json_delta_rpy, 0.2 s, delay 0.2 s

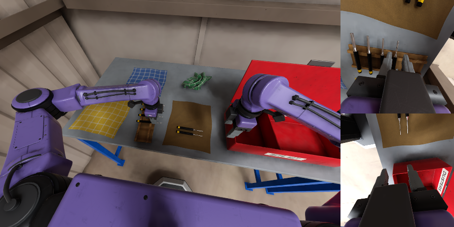R 373 -190 171, 0 0 -100, 100 2 0, 50. L 432 138 67, 1 0 -100, -100 -3 -1, 28. Base. Head 9 56. Camera 121 10 603, 55 8 -83, 15 -99 0

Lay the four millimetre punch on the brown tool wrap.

{"left": {"position": {"x": -0.4, "y": 7.2, "z": -12.4}}}
